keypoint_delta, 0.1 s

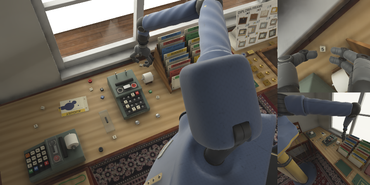R 65 1321 1101, 0 100 0, 95 0 -32, 35, tips 0 -29 158, 15 28 160, -15 27 160. Base. Camera 1357, 3 84 54, 100 -3 0

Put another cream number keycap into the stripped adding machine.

R499500500496501501504501498t500500501i500500500m500500500 B500500500
